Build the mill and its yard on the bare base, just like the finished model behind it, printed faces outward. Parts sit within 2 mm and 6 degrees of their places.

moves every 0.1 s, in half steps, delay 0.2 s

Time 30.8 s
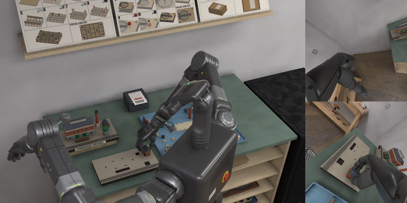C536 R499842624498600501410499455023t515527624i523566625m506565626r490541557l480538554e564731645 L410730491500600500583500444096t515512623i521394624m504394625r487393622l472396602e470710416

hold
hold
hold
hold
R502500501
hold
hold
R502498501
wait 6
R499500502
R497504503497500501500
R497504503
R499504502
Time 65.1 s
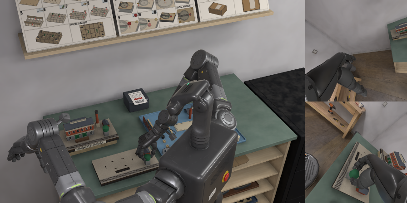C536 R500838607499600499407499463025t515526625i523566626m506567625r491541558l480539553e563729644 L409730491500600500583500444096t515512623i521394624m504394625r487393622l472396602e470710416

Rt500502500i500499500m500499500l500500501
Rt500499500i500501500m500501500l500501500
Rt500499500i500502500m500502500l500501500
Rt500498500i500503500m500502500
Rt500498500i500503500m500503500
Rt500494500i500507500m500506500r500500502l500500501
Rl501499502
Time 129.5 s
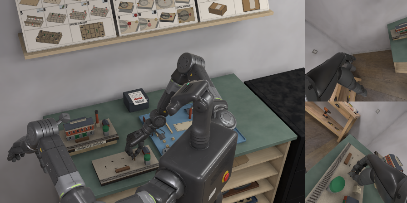C536 R484841612488599496408488462000t515540624i524553625m506553625r490540558l480538554e548730641 L409730491500600500583500444096t515512623i521394624m504394625r487393622l472396602e470710416

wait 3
Re493496497
R502502501499500497500e485496494
R499504502e482496492
R499506502e483498493
R499502502e489498495
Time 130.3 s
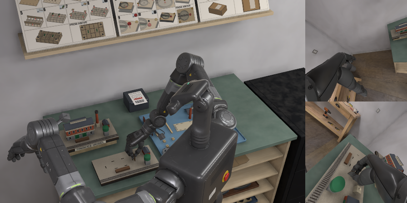C536 R484842612489599496408489462000t515540624i524553625m506553625r490540558l480538554e546729640 L409730491500600500583500444096t515512623i521394624m504394625r487393622l472396602e470710416

Re494500498
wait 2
R502496501
R500494500e509502504
R500492500e517504507
R502492501e518504508
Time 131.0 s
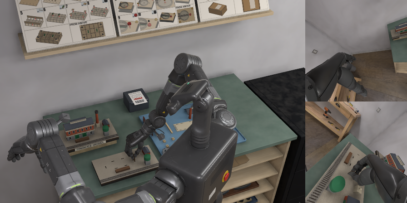C536 R484842613489599496408489462000t515540624i524553625m506553625r490540558l480538554e545729640 L409731491500600500583500444096t515512623i521394624m504394625r487393622l472396602e470710416

R504494500e517504507
R504496500e511502505
R504500500e504502502
Re496498498
hold
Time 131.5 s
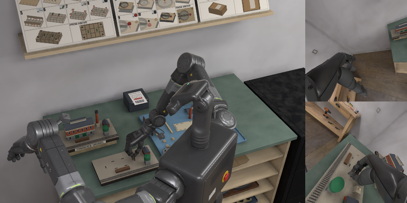C536 R484841612489599496408489462000t515540624i524553625m506553625r490540558l480538554e548730641 L409730491500600500583500444096t515512623i521394624m504394625r487393622l472396602e470710416

R502500501
hold
hold
hold
hold
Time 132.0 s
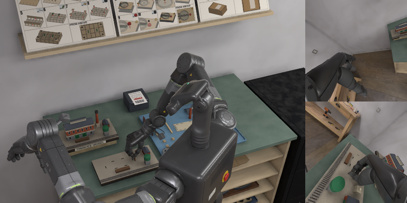C536 R484841612489599496408489462000t515540624i524553625m506553625r490540558l480538554e548730641 L409730491500600500583500444096t515512623i521394624m504394625r487393622l472396602e470710416

hold
R500500500e493498497
R498502499501498503500e482496492
R497504501501496503500e478496491
Re485498494
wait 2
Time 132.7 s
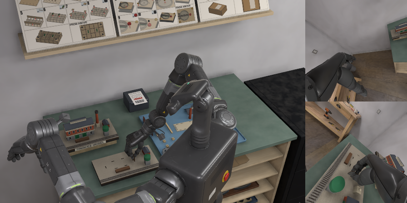C536 R484842612488599496409488461000t515540624i524553625m506553625r490540558l480538554e544729639 L409731491500600500583500444096t515512623i521394624m504394625r487393622l472396602e470710416

R502496501
R503494499e511504505
R501492498e517504507
R502492501e518504508
R504494502e515504506
R504496500e511504505
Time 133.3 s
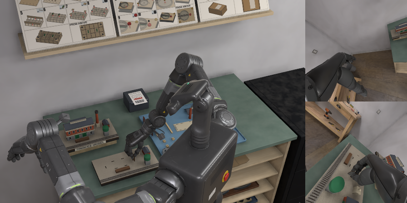C536 R484841612489599496409488461000t515540624i524553625m506553625r490540558l480538554e547730640 L409731491500600500583500444096t515512623i521394624m504394625r487393622l472396602e470710416

Re504502502
R503500499
hold
hold
hold
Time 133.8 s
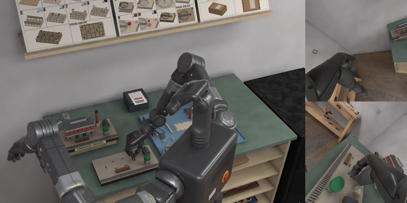C536 R484841612488599496409488461000t515540624i524553625m506553625r490540558l480538554e548730641 L409730491500600500583500444096t515512623i521394624m504394625r487393622l472396602e470710416

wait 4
R501500503e494498498
R503504503498502499500e489496495
R503506503e483496493
R501506503500502500500e483498493
Re487498495
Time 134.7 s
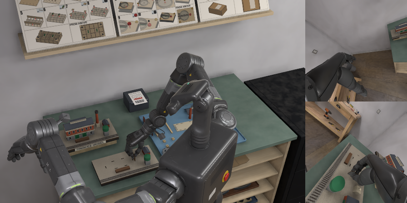C536 R484842612489599495408488462000t515540624i524553625m506553625r490540558l480538554e546729640 L409730491500600500583500444096t515512623i521394624m504394625r487393622l472396602e470710416

R499500502
hold
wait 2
R502496501
R502494501
R502492501e518504508
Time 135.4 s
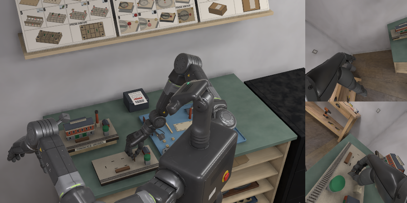C536 R484842613489599496408488462000t515540624i524553625m506553625r490540558l480538554e545729639 L409731491500600500583500444096t515512623i521394624m504394625r487393622l472396602e470710416

R502492501e522506509
R504494500e518506508
R504496500e511502505
Re504502502
R503502499
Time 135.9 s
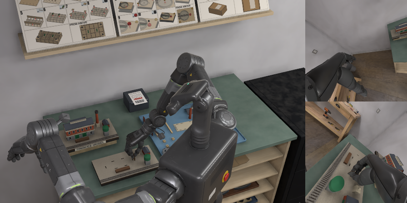C536 R484841613489599496408488462000t515540624i524553625m506553625r490540558l480538554e548730641 L409730491500600500583500444096t515512623i521394624m504394625r487393622l472396602e470710416

hold
hold
hold
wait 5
R501502498499502502500e483494493
R499504497e476494490
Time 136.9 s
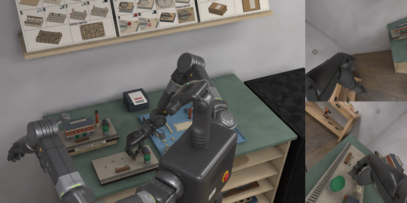C536 R484841613489599496408488462000t515540624i524553625m506553625r490540558l480538554e548730641 L409730491500600500583500444096t515512623i521394624m504394625r487393622l472396602e470710416

R498504499e480494492
R499502502502500501500
hold
hold
hold
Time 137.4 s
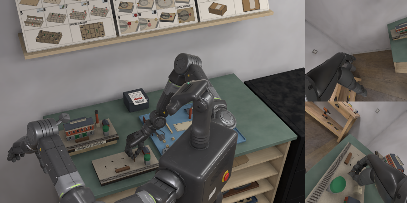C536 R484842612488599496408487463000t515540624i524553625m506553625r490540558l480538554e544729639 L409731491500600500583500444096t515512623i521394624m504394625r487393622l472396602e470710416

R502496501
R502494501e515504506
R502492501e520506508
R502492501e520506508
R502492501e515504506
R504496500
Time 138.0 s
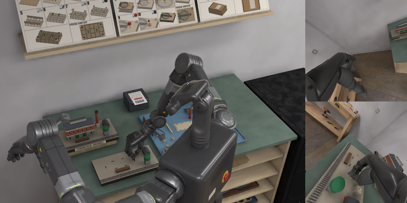C536 R484841612488599496408487463000t515540624i524553625m506553625r490540558l480538554e547729640 L409731491500600500583500444096t515512623i521394624m504394625r487393622l472396602e470710416

R504500500
R503502499
hold
hold
hold
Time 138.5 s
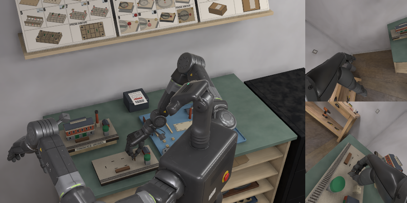C536 R484841612488599496408487463000t515540624i524553625m506553625r490540558l480538554e548730641 L409730491500600500583500444096t515512623i521394624m504394625r487393622l472396602e470710416

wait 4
R502460501e540486508
R502420501e579474513
R501396503e591466510
R504396502
R503398499
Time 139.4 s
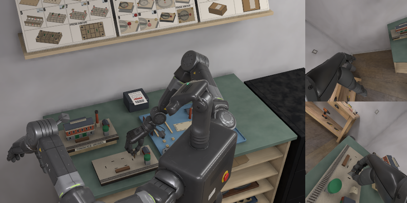C536 R484831612488599496408487463000t515540624i524553625m506553625r490540558l480538554e559725642 L409731491500600500583500444096t515512623i521394624m504394625r487393622l472396602e470710416

R501400498e556458486
R500400500e552460485
R500406500
R502440501
R502474501
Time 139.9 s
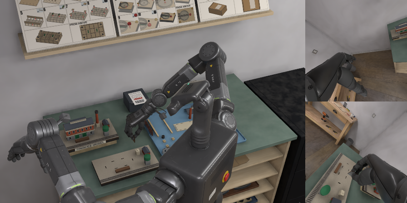C536 R484805612487599497408487463000t515540624i524553625m506553625r490540558l480538554e574715639 L409730491500600500583500444096t515512623i521394624m504394625r487393622l472396602e470710416

hold
R499500502
hold
hold
R500500500
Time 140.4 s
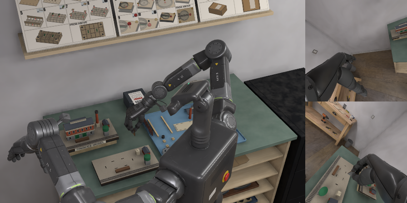C536 R484800612488599496408487463000t515540624i524553625m506553625r490540558l480538554e576714639 L409730491500600500583500444096t515512623i521394624m504394625r487393622l472396602e470710416

R500508500e490496492 L502508501e500510500
R502526501e482500486 L502524501e500528500
R502544501e478512484 L500544500e498544499
R500552500e479524489 L500552500e496552498
R499552502e482530492 L499552502e496552498
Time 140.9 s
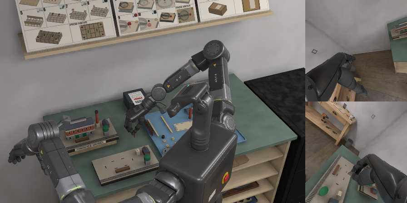C536 R484805612488599496408487463000t515540624i524553625m506553625r490540558l480538554e573715637 L409735491500600500583500444096t515512623i521394624m504394625r487393622l472396602e470715416

R501550503e487534495 L501548503e496550500
R501544503e490532494 L501544503e496548500
R502532501e494524489 L502532501e498542504
Re496510488 Le500526504
hold
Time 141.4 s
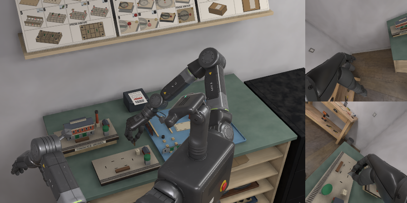C536 R484818612488599496408487463000t515540624i524553625m506553625r490540558l480538554e569722635 L409748491500600500583500444096t515512623i521394624m504394625r487393622l472396602e469728416

L502494501
hold
hold
hold
R499512502
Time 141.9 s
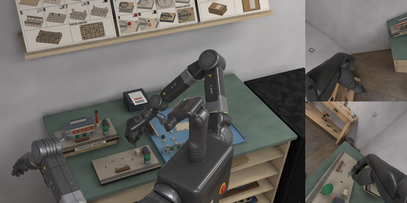C536 R484818612488599496408487463000t515540624i524553625m506553625r490540558l480538554e569722634 L410748491500600500583500444096t515512623i521394624m504394625r487393622l472396602e469729416

R499528502
R500550500
R499566502
R499572502
R499568502
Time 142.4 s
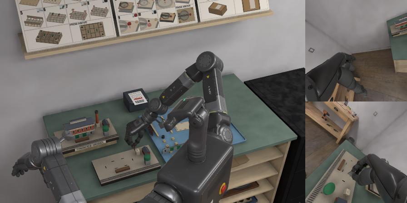C536 R484827612488599496408487462000t515540624i524553625m506553625r490540558l480538554e566729638 L409748490500600500583500444096t515512623i521394624m504394625r487393622l472396602e469729416

R500556500
R502544501
R500530500
R500520500
hold
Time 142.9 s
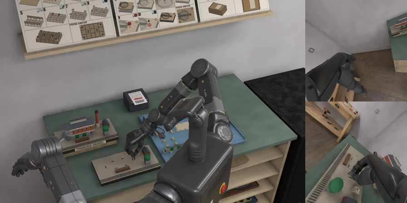C536 R484840612488599496408487463000t515540624i524553625m506553625r490540558l480538554e563741643 L409748491500600500583500444096t515512623i521394624m504394625r487393622l472396602e469729416

R502502501
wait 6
R499500502500498500500
R498504504498498499500
R498506504
R498504504498500499500
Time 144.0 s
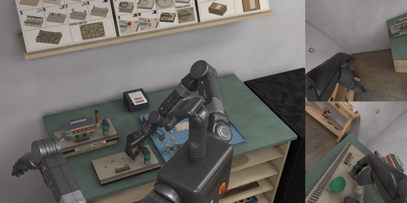C536 R484842612488599496408487462000t515540624i524553625m506553625r490540558l480538554e563743644 L409748491500600500583500444096t515512623i521394624m504394625r487393622l472396602e469729416

R497502501
R497502501
hold
R502502501
R502504501
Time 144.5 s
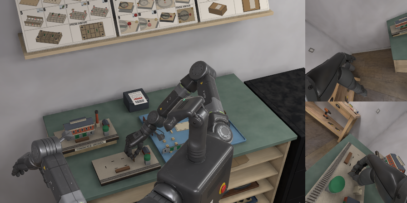C536 R483843613488599495408487462000t515540624i524553625m506553625r490540558l480538554e562744644 L409748491500600500583500444096t515512623i521394624m504394625r487393622l472396602e469729416

R502506501
hold
hold
hold
hold
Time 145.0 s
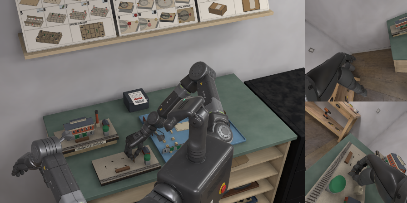C536 R483844613488599495408487462000t515540624i524553625m506553625r490540558l480538554e562745644 L409748491500600500583500444096t515512623i521394624m504394625r487393622l472396602e469729416

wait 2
Rt500505498i499497499m500497499l500500501
Rt500499500i500499500m500499500l500500501
Ri500501500m500501500l501500500
Rt500499500i500502500m500502500l501500500
Rt500498500i500503500m500503500
Rt500497500i500503500m500503500
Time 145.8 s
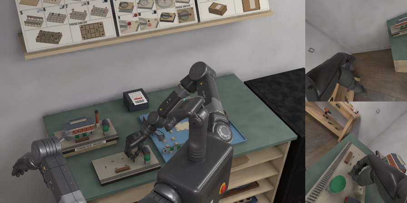C536 R483844613488599495408487462002t515538624i524554626m507555625r490540557l479538554e562745644 L409748491500600500583500444096t515512623i521394624m504394625r487393622l472396602e469729416

Rt500496500i500504500m500504500r500500501
Rt500498500i500504500m500504500r500500502l500500502
Rr500501505l500501504
Rt500499501r500500504
R500494500l500501503
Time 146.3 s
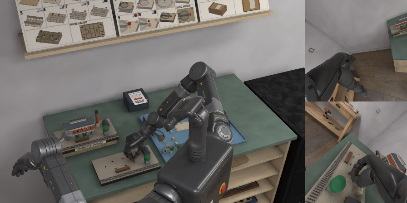C536 R483844613488599495408487462010t515534624i524560626m507560625r490540560l479538556e562745644 L409748491500600500583500444096t515512623i521394624m504394625r487393622l472396602e469729416

R500486500r500500502
R500466500r500500502
R502442501l500500501
R500424500r500500502
R500418500r500500502
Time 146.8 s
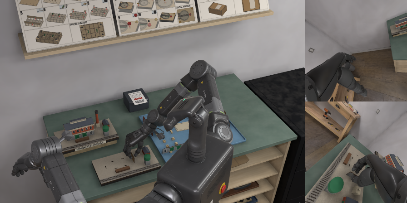C536 R483838613488599495408487462012t515533625i524560626m507560626r490541564l479539559e563739642 L409748491500600500583500444096t515512623i521394624m504394625r487393622l472396602e469729416

R502436501
R501466503
hold
R499500502
hold
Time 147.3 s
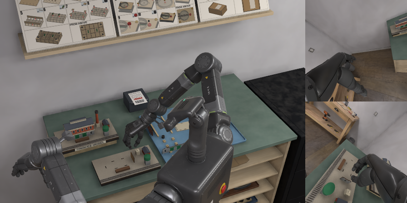C536 R483825613488599495408487462012t515533625i524560626m507560626r490541566l479539559e566728638 L409748490500600500583500444096t515512623i521394624m504394625r487393622l472396602e469729416

hold
hold
R502494501 L502494501
R502480501e501480498 L502480501e503482499
R502462501e498460495 L504462502e503462499
R499448502e495444491 L502446501e504446500
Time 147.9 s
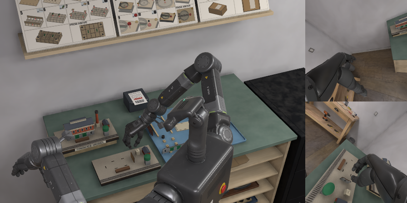C536 R483824613488599495408487462012t515533625i524560626m507560626r490541566l479539559e566727637 L409747491500600500583500444096t515512623i521394624m504394625r487393622l472396602e469728416

R502446501e496442490 L502444501e506446502
R500450500e496444490 L499448502e504450502
R500454500e496450494 L499454502e502454501
R501462503e494458498 L499462502e501458498
R501474503e494468504 L501474503e498468495
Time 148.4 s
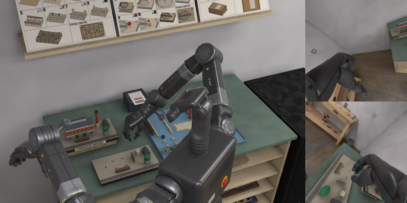C536 R483811612488599495408487462012t515533625i524560626m507560626r490541566l479539559e565713635 L410734491500600500583500444096t515512623i521394624m504394625r487393622l472396602e470714417

Re494484504
hold
hold
hold
hold
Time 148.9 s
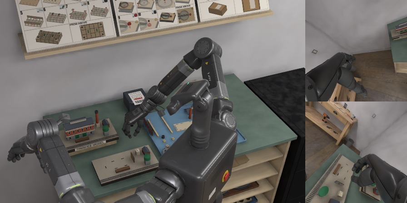C536 R483808613488599495408487462012t515533625i524560626m507560626r490541566l479539559e564709635 L409731491500600500583500444096t515512623i521394624m504394625r487393622l472396602e470710416

B500500499
B497497490
B490492474
B483487456
B480484446
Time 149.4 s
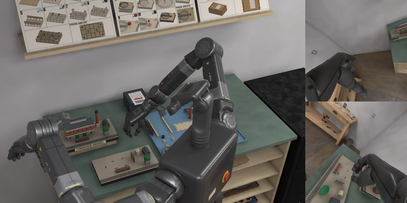C536 R487808614489599496407488465012t515533625i524560626m507560626r490541566l479539559e570709635 L409731495501600500581500441096t515512623i521394624m504394625r487393622l472396602e469710418

B480484447
L504496500 B484487457
B491493476
hold
hold
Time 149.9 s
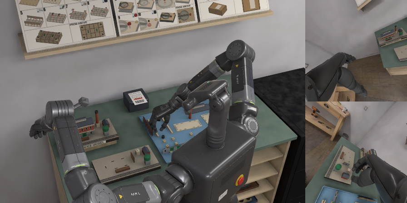C536 R516808623487599497403487480012t515533625i524560626m507560626r490541566l479539559e599709630 L422730517500600500571500429096t515512623i521394624m504394625r487393622l472396602e465710432

hold
hold
hold
hold
hold
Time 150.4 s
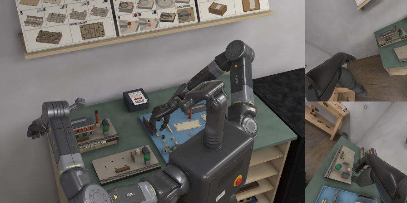C536 R514808623488599497403488480012t515533625i524560626m507560626r490541566l479539559e598709630 L418731516501600500571500429096t515512623i521394624m504394625r487393622l472396602e465710432

hold
hold
hold
hold
R502496510502502501500
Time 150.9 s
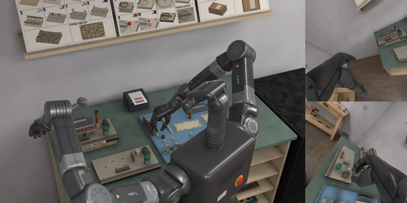C536 R514808623488599497403487480012t515533625i524560626m507560626r490541566l479539559e598709630 L419731516500600500571500429096t515512623i521394624m504394625r487393622l472396602e465710432

R504490526507506503500
R507480551512512507500
R513470573518516510500
R521462595524522510500
R532454615528528510500
